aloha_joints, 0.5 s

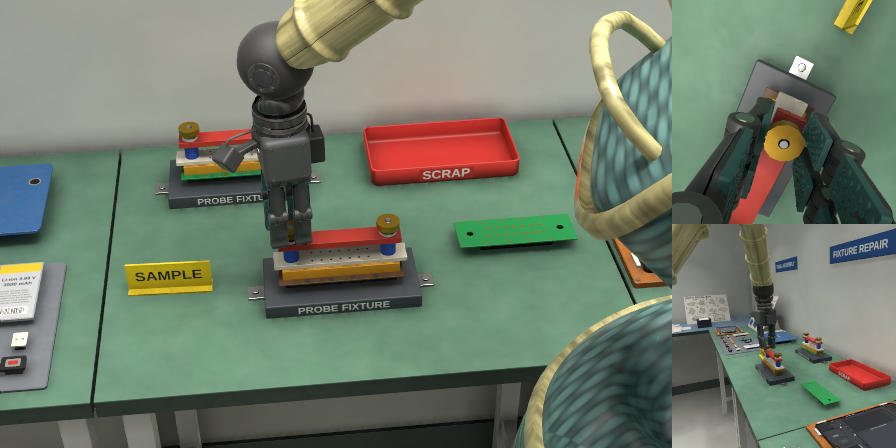R joints 145 7 27 104 -27 -50 150, 710 -43 113, 0 -1 -100, 93 -38 0, 27. Torso joints 479. Camera -243 524 963, 66 -44 -61, -57 -82 -3
[2.529, 0.116, 0.469, 1.811, -0.473, -0.868, 2.616, 0.24, 0.479]

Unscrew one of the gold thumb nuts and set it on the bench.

[2.397, 0.310, 0.701, 1.814, -0.801, -1.018, 1.675, 0.17, 0.480]
